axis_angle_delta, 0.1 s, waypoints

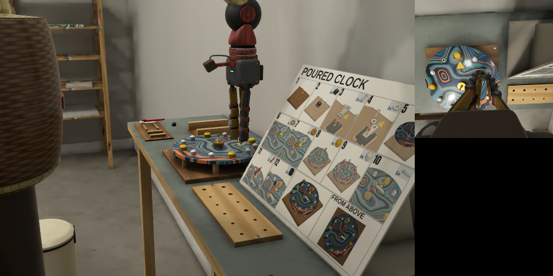R 608 -91 96, 0 0 -100, -1 -100 0, 12. Base. Camera 200 -1029 369, 31 91 -27, 95 -32 -1

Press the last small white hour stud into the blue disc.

position: 2.2 4.9 0.0; rotation: 0.10 -0.12 -0.99 0.4; gripper: 0.0
base: 0.0 0.0 0.1
